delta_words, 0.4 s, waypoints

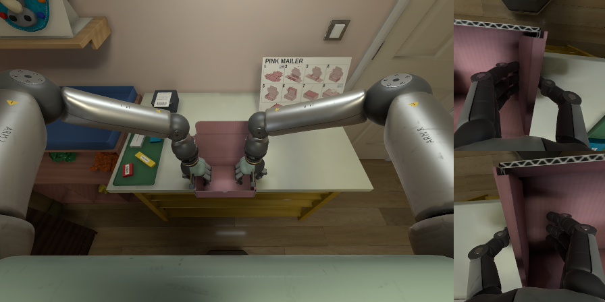R 94 689 347, 0 100 0, -100 0 -2, 56, tips 0 -37 145, 23 37 147, 0 37 147, -23 37 147. L -116 686 338, 8 100 1, -100 8 -1, 23, tips 0 17 142, 23 -24 146, 0 -24 146, -23 -24 146. Base. Head 0 55. Camera 710, 0 82 57, 100 0 0

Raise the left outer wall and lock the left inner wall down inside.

R right 3 down 16 near 2 tipright 3 open 4t500500500i500508502m500503501r500499500 L left 7 away 1 tipright 3 close 19t500491497i500509498m500510498r500510498 B500500500 E499500
